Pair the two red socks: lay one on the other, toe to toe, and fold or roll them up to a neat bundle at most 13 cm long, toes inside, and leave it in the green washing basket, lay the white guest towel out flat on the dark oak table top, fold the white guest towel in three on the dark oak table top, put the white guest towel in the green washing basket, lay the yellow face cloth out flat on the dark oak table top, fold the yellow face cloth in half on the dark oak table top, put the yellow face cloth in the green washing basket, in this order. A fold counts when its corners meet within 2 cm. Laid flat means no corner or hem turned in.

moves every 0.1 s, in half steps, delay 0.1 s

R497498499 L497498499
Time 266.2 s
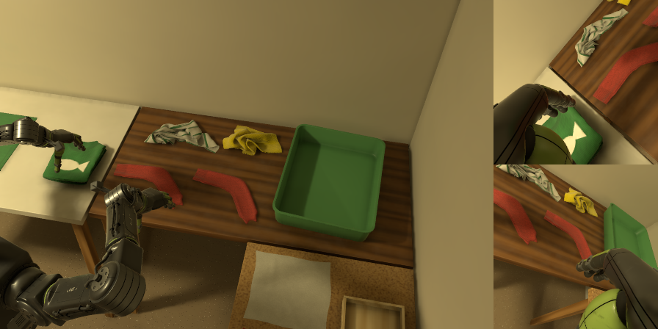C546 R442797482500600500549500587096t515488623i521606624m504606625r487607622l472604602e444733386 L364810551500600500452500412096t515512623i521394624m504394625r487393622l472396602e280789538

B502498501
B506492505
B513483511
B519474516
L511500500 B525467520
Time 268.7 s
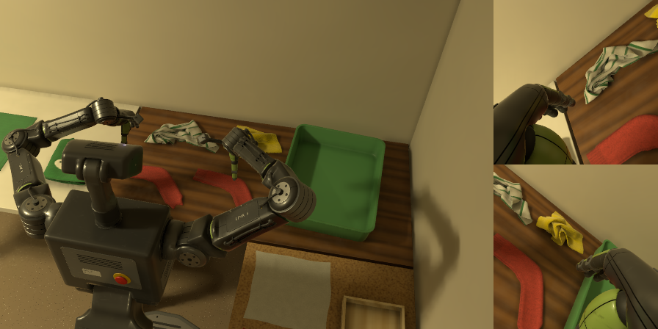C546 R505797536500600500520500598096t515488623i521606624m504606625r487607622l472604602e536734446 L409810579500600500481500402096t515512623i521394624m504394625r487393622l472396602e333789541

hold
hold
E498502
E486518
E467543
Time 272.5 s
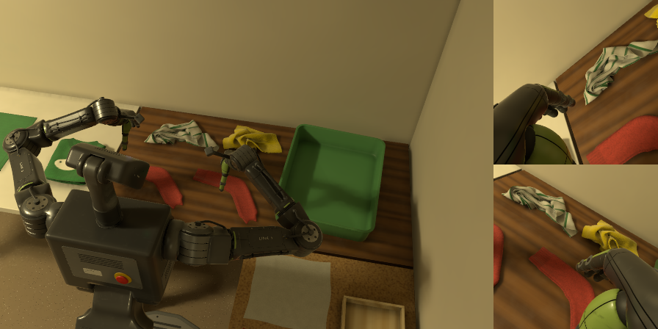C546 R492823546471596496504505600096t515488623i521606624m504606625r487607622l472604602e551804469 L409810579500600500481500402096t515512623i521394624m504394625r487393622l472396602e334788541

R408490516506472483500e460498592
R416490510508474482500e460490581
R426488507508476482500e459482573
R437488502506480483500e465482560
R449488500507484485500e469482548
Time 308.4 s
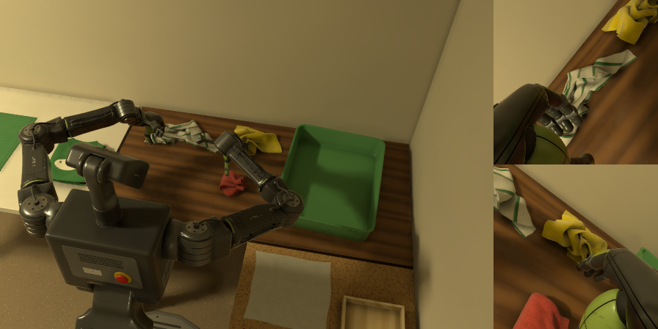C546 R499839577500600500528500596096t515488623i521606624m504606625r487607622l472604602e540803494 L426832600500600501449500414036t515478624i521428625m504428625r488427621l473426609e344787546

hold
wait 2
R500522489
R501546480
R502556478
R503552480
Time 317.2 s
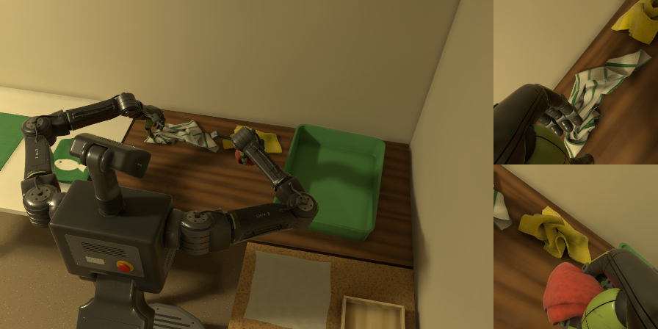C546 R512830574500600500528500596020t515528625i521562625m504564625r487557622l472559609e549797488 L425832610500600501450500414036t515478624i521428625m504428625r488427621l473426609e343787554

B509502501
B508502500
B507501500
B506501500
B505501501
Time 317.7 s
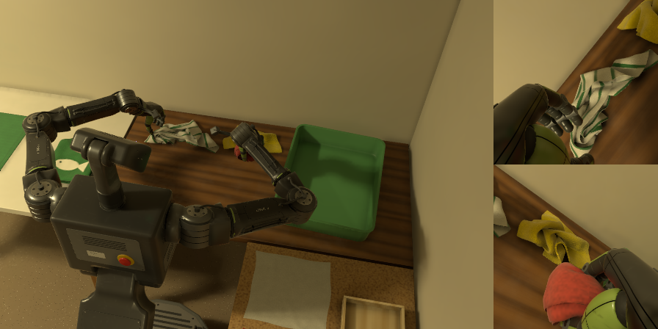C546 R512830579500600500527500596020t515528625i521562625m504564625r487557622l472559609e549797493 L425832614500600500450500413036t515478624i521428625m504428625r488427621l473426609e343787559

B503501500
hold
B501500500
B502500501
B503501500
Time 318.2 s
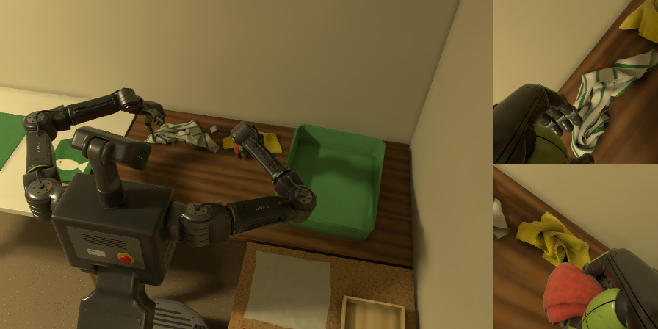C546 R512830580500600500527500596020t515528625i521562625m504564625r487557622l472559609e549797494 L425832615500600501450501413036t515478624i521428625m504428625r488427621l473426609e343787560

B504501500
B506501500
B507502501
B508502501
B509502501
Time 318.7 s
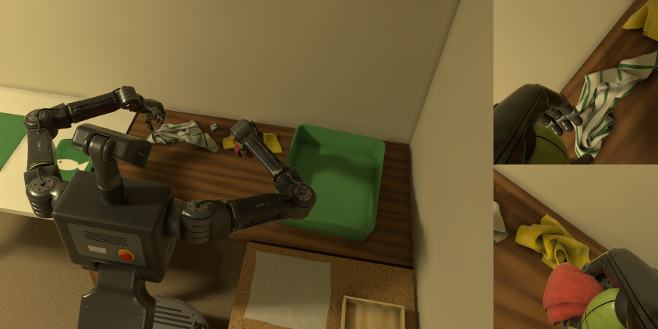C546 R511830583500600500527500596020t515528625i521562625m504564625r487557622l472559609e549797497 L424832618500600501450500413036t515478624i521428625m504428625r488427621l473426609e343787563

B510502500
B510503500
B510503501
B510502501
B509502501
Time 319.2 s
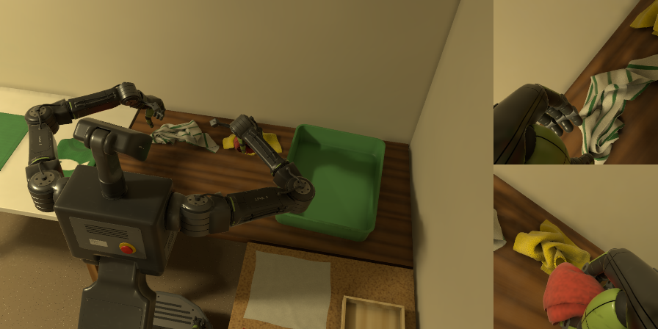C546 R511830588500600500527500596020t515528625i521562625m504564625r487557622l472559609e548797503 L424832624500600500450500413036t515478624i521428625m504428625r488427621l473426609e342787568

B508502501
B507502500
B506501500
B505501500
B504501501
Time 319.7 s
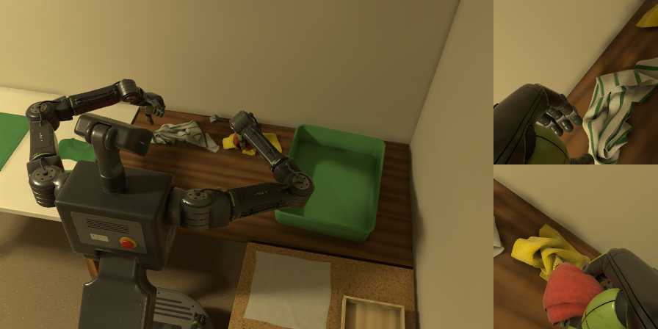C546 R510830593500600500527500596020t515528625i521562625m504564625r487557622l472559609e548797507 L423832628500600501450500413036t515478624i521428625m504428625r488427621l473426609e342787572

hold
hold
hold
R541496485
R584496474500502500500
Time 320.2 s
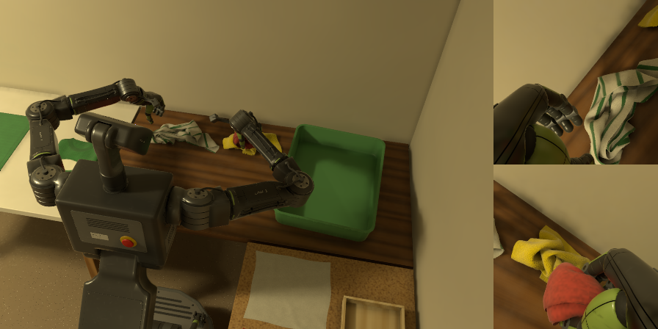C546 R511830594500600500526500596020t515528625i521562625m504564625r487557622l472559609e548797509 L423832629500600501451501413036t515478624i521428625m504428625r488427621l473426609e341787573

R601496468
R599496468500502500500
R600496470
R598496471499502498500
R597496469
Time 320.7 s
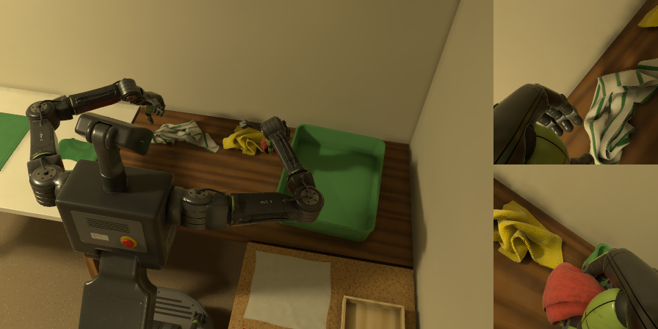C546 R538830585499600500528500596020t515528625i521562625m504563625r487557622l472559609e554793491 L423832629500600501451501413036t515478624i521428625m504428625r488427621l473426609e341787573

R597494469500502500500
R597496469500504500500
R595502470
R592506471
R586508473
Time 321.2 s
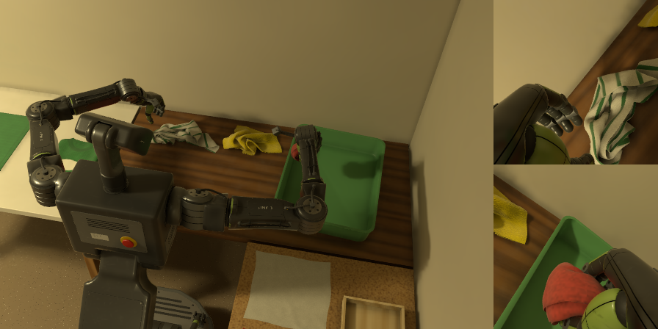C546 R562830578499600500530500595020t515528625i521562625m504563625r487557622l472559609e555789479 L423832629500600501451500413036t515478624i521428625m504428625r488427621l473426609e341787573

R584512474499502498500
R580518475
R578522474
R578524474
R576524475
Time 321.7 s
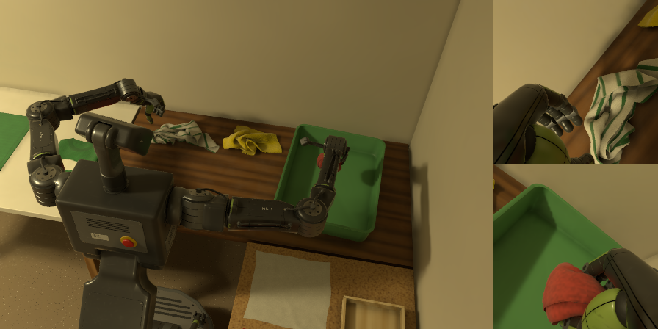C546 R588836570500600500531500595020t515528625i521562625m504563625r487557622l472559609e555789476 L423832629500600501451500413036t515478624i521428625m504428625r488427621l473426609e341787573

R573526478
R565526481
R553528483
R541532485e501508525
R529534487
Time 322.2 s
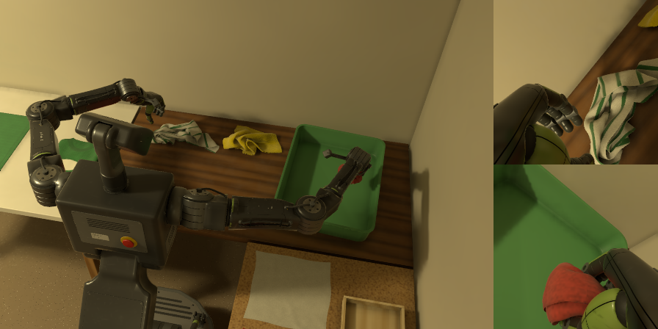C546 R606844565500600500531500595020t515528625i521562625m504563625r487557622l472559609e554792481 L423832629500600501451500413036t515478624i521428625m504428625r488427621l473426609e341787573

R516534492
R505538496
R499540498
R497540499
R496540499
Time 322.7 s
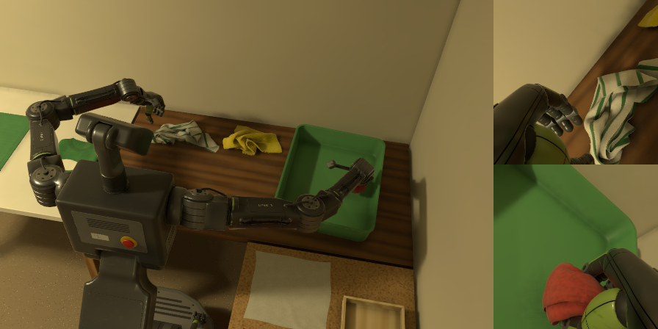C546 R609855563500600500531500595020t515528625i521562625m504563625r487557622l472559609e554795484 L423832629500600501451500413036t515478624i521428625m504428625r488427621l473426609e341787573

R497536499
R497522499
hold
hold
R497496497
hold
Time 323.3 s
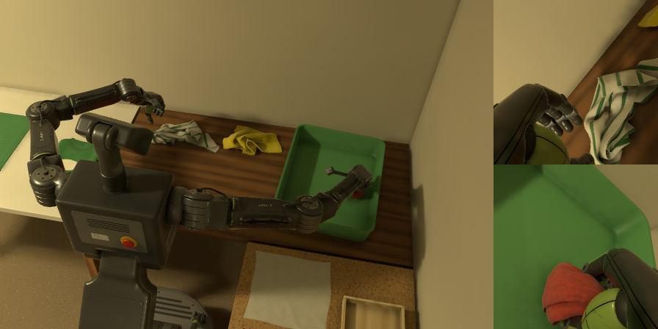C546 R609862564500600500531499595020t515528625i521562625m504563625r487557622l472559609e553798486 L423832629500600501451501413036t515478624i521428625m504428625r488427621l473426609e341787573

hold
Rt500494501i500508502m500508502r500510502l499508502
Rt500479501i500523502m500523502r500524502l497522502
Rt500470500i500532500m500528500r500536500l500534497
Rt500475499i500526498r501527499l501524496
Rm500514498l502514496
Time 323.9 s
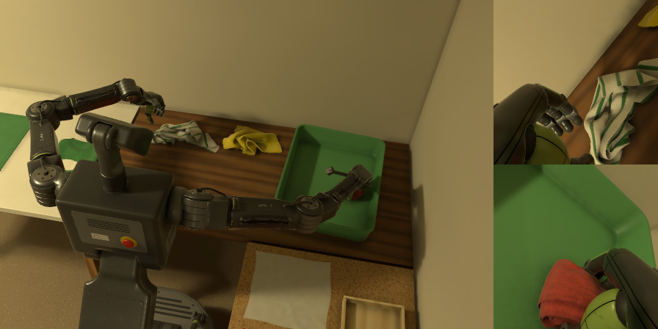C546 R609862563500600500531500595058t515510626i521583627m504583627r487580624l470581611e554798486 L423832629500600501451500413036t515478624i521428625m504428625r488427621l473426609e341787573

Ri500505499r500507498l501507497
Rl501505498
hold
hold
hold
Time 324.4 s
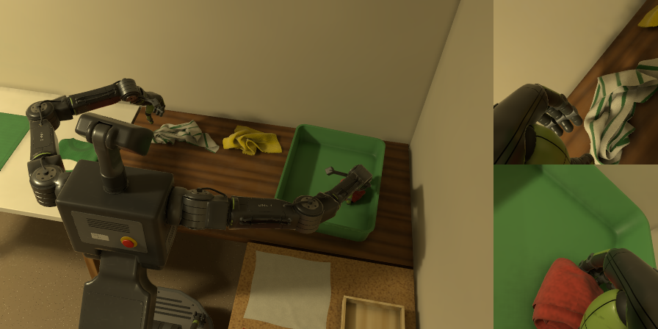C546 R609862563500600500531500595086t515496625i521597625m504597625r487597621l472597606e554798486 L423832629500600501451500413036t515478624i521428625m504428625r488427621l473426609e341787573

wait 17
R497492499
R497466499
R497438499
R499424498
R499424498
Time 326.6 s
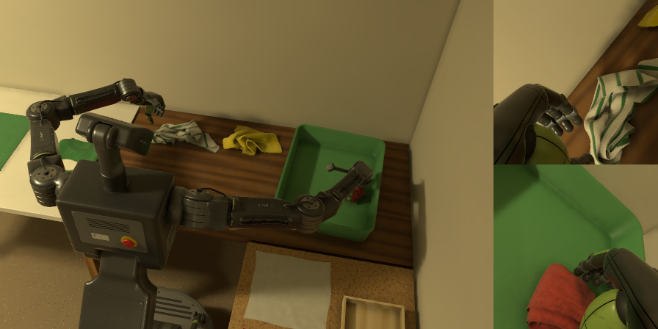C546 R609855564500600500531500595086t515496625i521597625m504597625r487598621l472598606e554796484 L423832629500600500451500413036t515478624i521428625m504428625r488427621l473426609e341787573

R499424498
R497426499
R497426499
R497428499
R497454497
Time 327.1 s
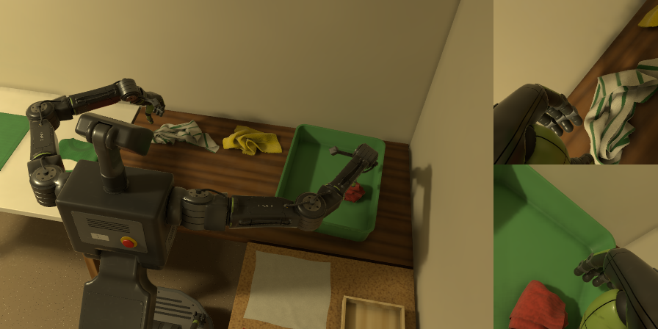C546 R609838564500600500531499595086t515496625i521597625m504597625r487598621l472598606e554791483 L423832629500600501451500413036t515478624i521428625m504428625r488427621l473426609e341787573

hold
hold
R499498498
hold
R490496502t500505500i500493500m500494500r500493500l500495502 L498498501
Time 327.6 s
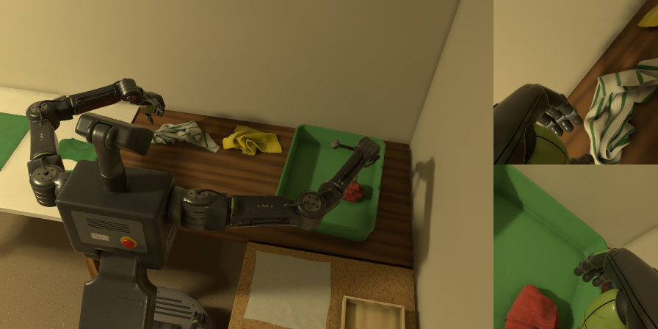C546 R609831563500600500531500595086t515496625i521597625m504597625r487598621l472598606e555790484 L423832629500600501451500413036t515478624i521428625m504428625r488427621l473426609e341787573

R448500515500496500500t500511500i500487500m500488500r500487500l500490503 L504502505
R408504527499492498500t500511500i500487500m500488500r500487500 L512506510
R387506534500490500500t500510500i500488500m500488500r500488500l500487501 L516508514500502500500
R385504535501490502500t500510500i500493500m500488500r500493500l500493501 L514508514
R385504535500490500500t500510500i500495500m500495500r500495500l500494500 L516508514
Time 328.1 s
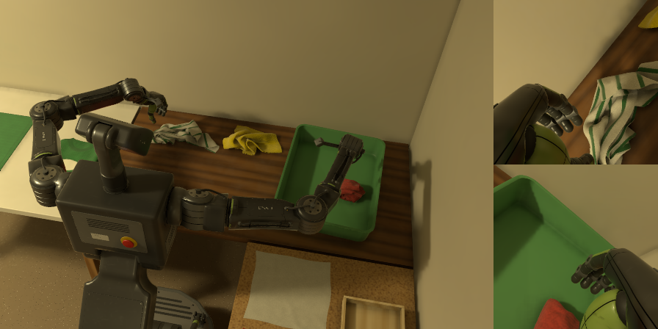C546 R594832569500600500526500597061t515508625i521583625m504584625r487583621l472586609e555789478 L425833631500600500450500413036t515478624i521428625m504428625r488427621l473426609e345788574

R386504532500490500500t500508500i500495500m500495500r500496500l500496500 L514506514
R386504532501490502500t500501500m500499500 L516506514
R387504534501490502500t500502500m500498500e501502521 L516506514502502499500
R387504534501490502500t500503499i500498500m500499500r500499500 L516508514
R385504535502490499500t500500499i500499500 L514508514500502500500
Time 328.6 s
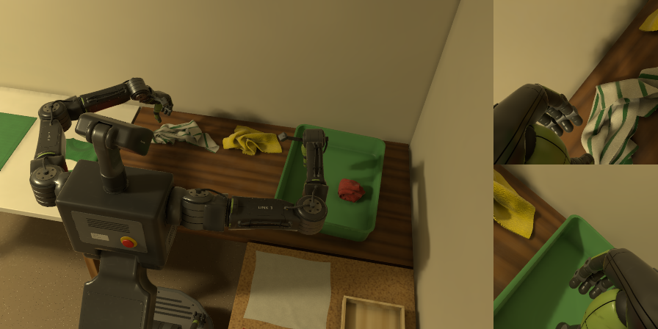C546 R566834578500600500518500598044t515517625i521575625m504576625r487577621l472578609e555790480 L429835635500600500450500414036t515478624i521428625m504428625r488427621l473426609e351789576

R389506534500490500500t500501500i500501500 L514508514
R387504534501490502500t500499500i500501500 L514506514
R387502534501492502500 L516506514
R387504534500492500500 L516506514
R389504534500490500500 L516506514502502499500
